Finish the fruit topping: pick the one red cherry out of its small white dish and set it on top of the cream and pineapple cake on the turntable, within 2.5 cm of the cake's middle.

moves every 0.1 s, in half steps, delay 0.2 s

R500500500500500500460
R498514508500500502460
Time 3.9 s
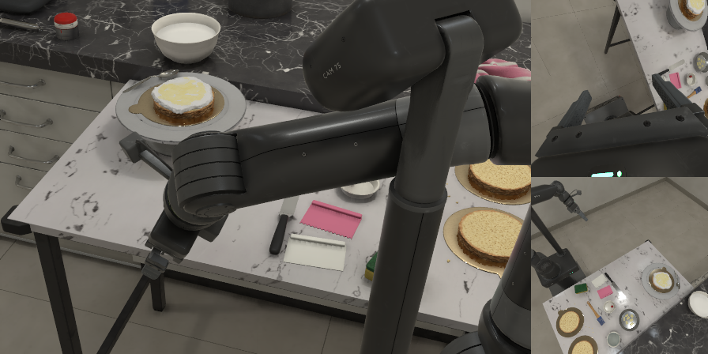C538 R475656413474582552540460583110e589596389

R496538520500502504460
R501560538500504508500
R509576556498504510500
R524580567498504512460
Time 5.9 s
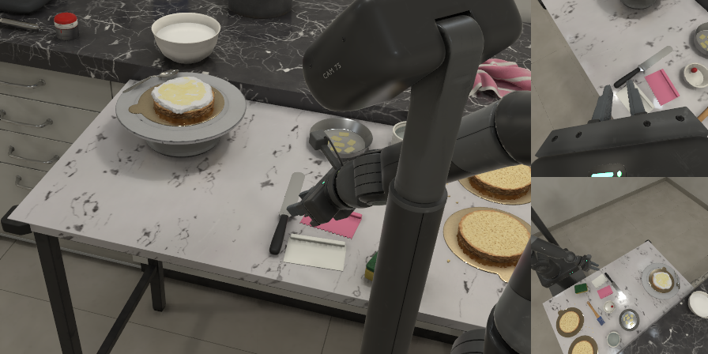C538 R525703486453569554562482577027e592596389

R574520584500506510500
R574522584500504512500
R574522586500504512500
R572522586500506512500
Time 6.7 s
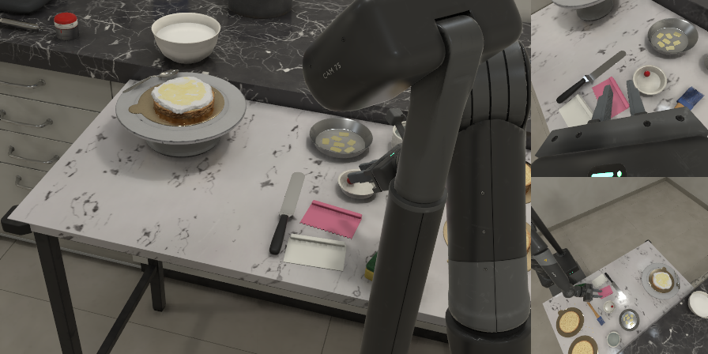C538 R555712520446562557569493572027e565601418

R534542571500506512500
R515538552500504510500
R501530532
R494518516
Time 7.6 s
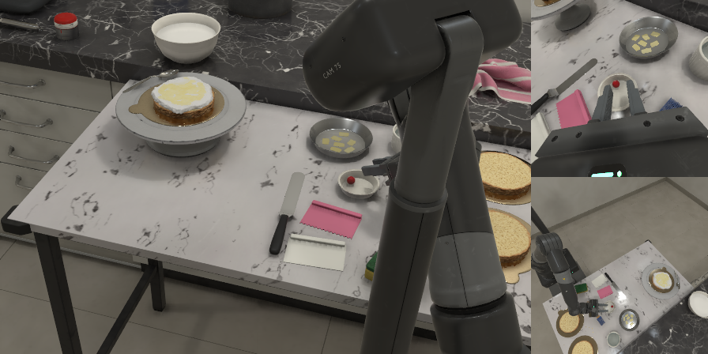C538 R563724539443557559572500570027e557618448

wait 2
R498500500
R486510506
R472522513
R464532517498498500500
R464536517
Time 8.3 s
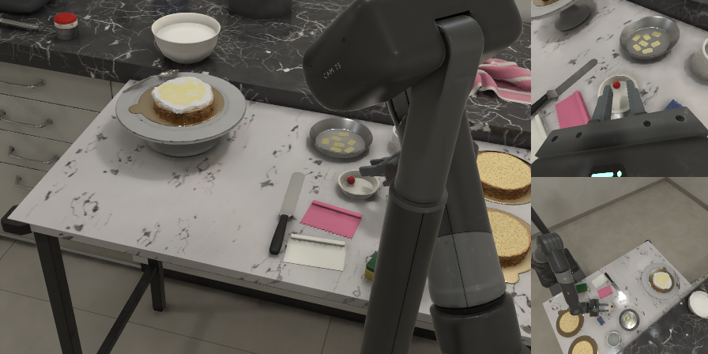C538 R560726541442557559571500570027e556619449

R472534515
R482530508
R492522504e486520516
R496516502
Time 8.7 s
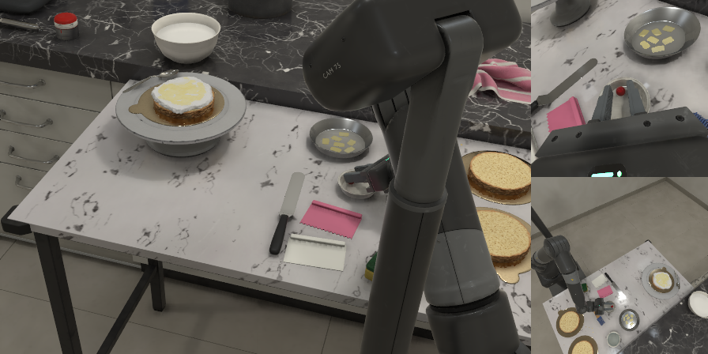C538 R555733543442557558571500571027e553623453

hold
hold
hold
R500500500500498500489
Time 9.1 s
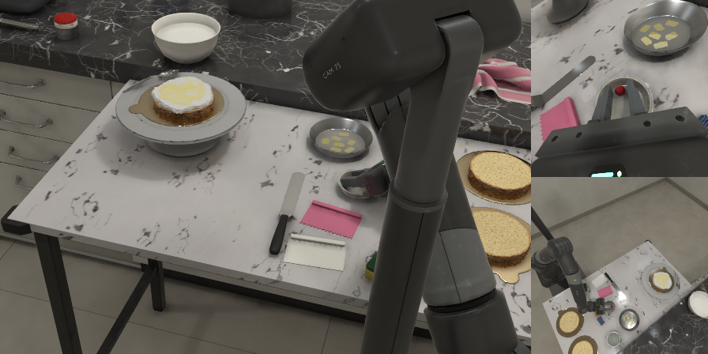C538 R554736544442557558571500570027e551626455

hold
R500500500500500500500
R500500500
hold
hold
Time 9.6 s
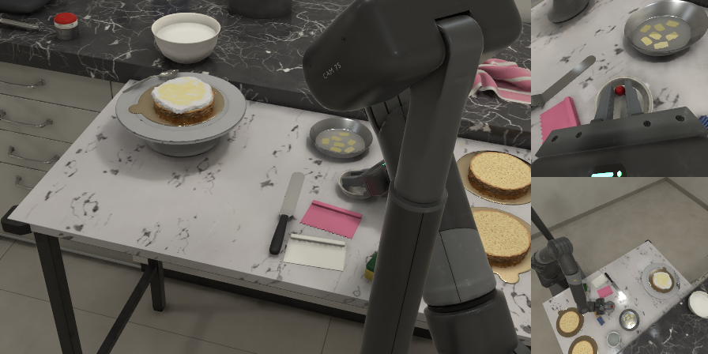C538 R554736544442557558571500571018e551626455

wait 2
R498484502
R494464504
R482444508
R466430515502498500500
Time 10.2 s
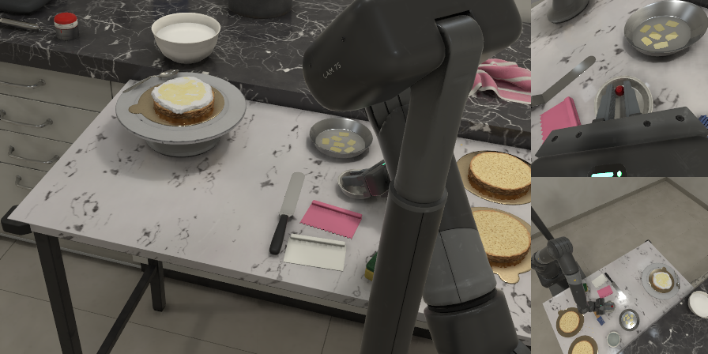C538 R554733544442557558571500571017e552624453

R447424523502496502500
R435424532e489480466
R423432538500496502500
R419440540502496502500
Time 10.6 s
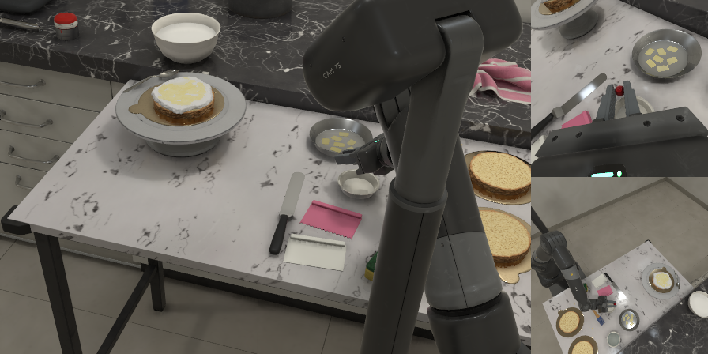C538 R547721547441556558570500572017e552619447

R415448540502496502500
R411454542502496502500
R409462544502496502500e468518505
R407468544502496502500
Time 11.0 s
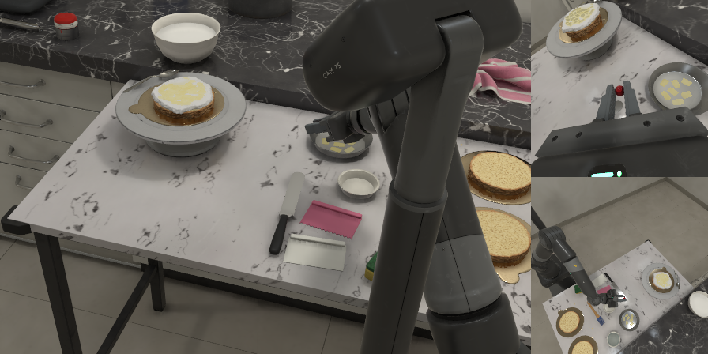C538 R528707557438555556567500574017e547618443

R407472546502498504500
R407476546504498504500
R409484544504496502500
R415488542
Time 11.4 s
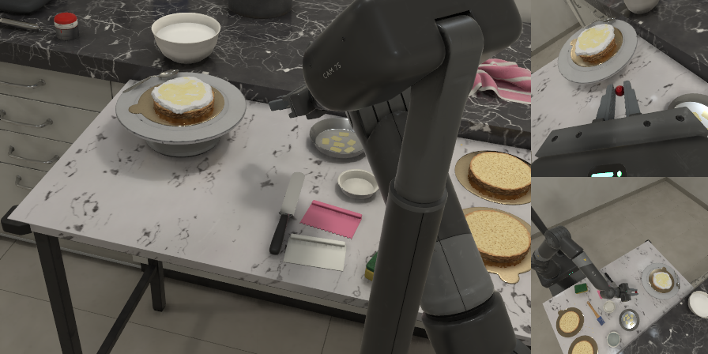C538 R510701566436554555566501575017e542622445

R433494534502498502500
R451496523e476528515
R474498513
hold
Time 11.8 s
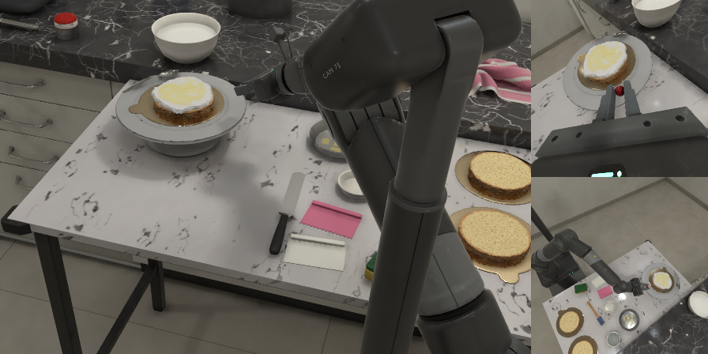C538 R491698575434552554564500577017e535631450

hold
hold
hold
hold
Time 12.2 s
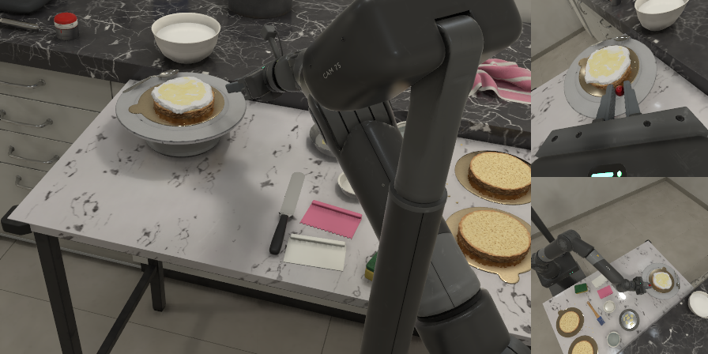C538 R489698576434552555564500577017e534631450

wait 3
R482500508
R462500517
R445502523
R437502528
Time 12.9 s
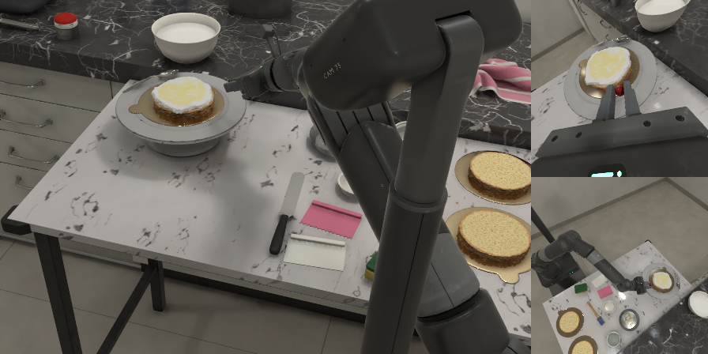C538 R485698578434552555564500577017e533634452

R429506532500498500500
R425510534
R431518532500500502500
R441522525
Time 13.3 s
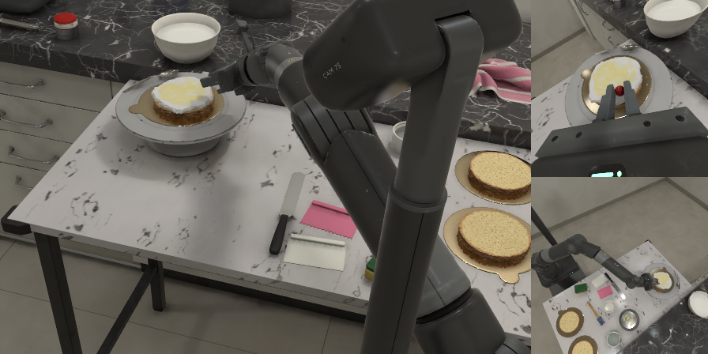C538 R470699585434552554563500578017e527644457

R458526519
R474526511
R488520504
R494514502500500500519
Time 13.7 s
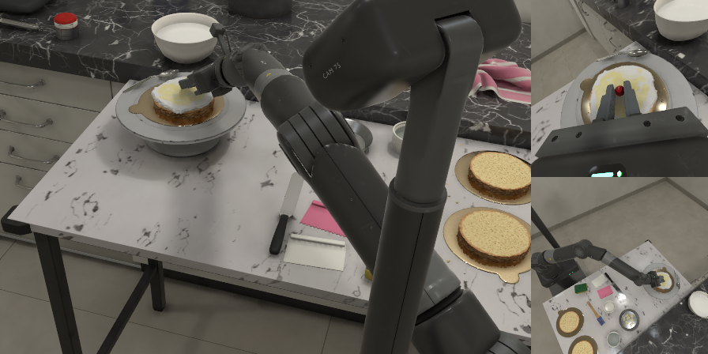C538 R461705589434552554563500577017e524654462

hold
R500502500
hold
hold
